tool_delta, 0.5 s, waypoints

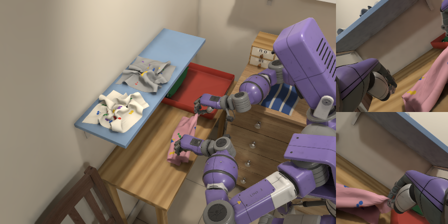R 99 1057 971, -40 89 20, -80 -45 41, 0, tips 15 44 122, 21 57 125, 4 54 124, -12 52 122. L 16 1063 766, -39 90 20, 80 44 -41, 0, tips 15 -49 120, 22 -56 125, 4 -53 124, -12 -52 121. Base. Camera 1168, -3 73 68, 100 4 0

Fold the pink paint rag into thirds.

R499484499497500500500t502514493i499488496m501497499r500500500 L498517496504500500500t500507505i500503501m500502502r500500500 B500500500
